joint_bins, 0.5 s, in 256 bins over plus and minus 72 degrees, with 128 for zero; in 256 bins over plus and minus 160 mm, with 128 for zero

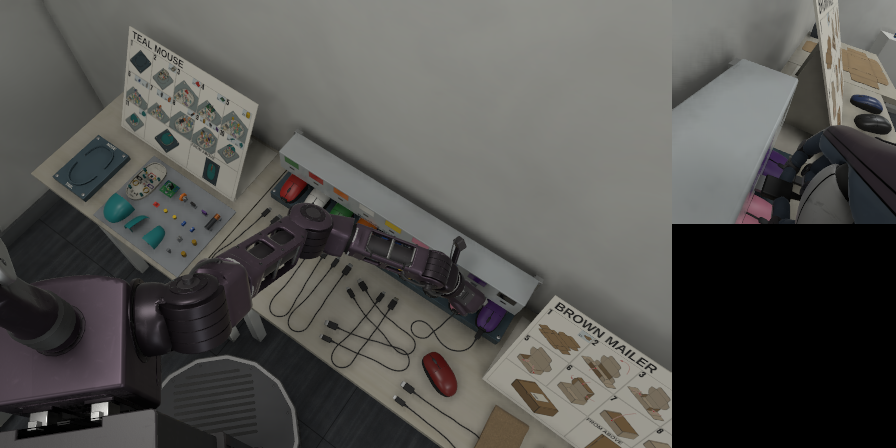R joints 51 31 115 75 -52 -43 29, 155 -696 130, 33 -23 -92, -76 -64 -11, 3, tips 13 28 90, 17 50 92, 6 37 54, -8 34 49, -16 30 49. Torso joints 798. Base. Camera -182 -317 1293, 43 -8 -90, -15 -99 2

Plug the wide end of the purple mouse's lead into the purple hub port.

125 124 127 134 137 129 120 48 128 117 131 126 140 131 128 128 132 128 128 131 127 129 128 128 128 128 128
